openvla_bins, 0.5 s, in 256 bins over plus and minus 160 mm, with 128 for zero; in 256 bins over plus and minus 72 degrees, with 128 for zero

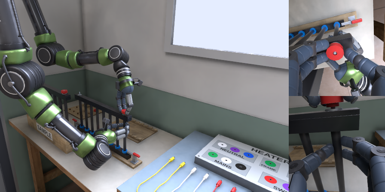R -93 134 935, 57 -26 78, 82 22 -53, 8, tips 0 -12 145, 12 13 146, -12 13 146. L -84 61 912, -4 94 34, 50 31 -81, 23, tips 0 20 144, 12 -21 146, -12 -21 146. Base. Camera 619, 3 -94 -34

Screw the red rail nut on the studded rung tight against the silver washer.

128 128 128 128 128 128 0 128 128 128 128 128 128 128 128 128 128 128 128 128 107 120 47 128 128 128 128 128 128 128 128 128 128 128 128
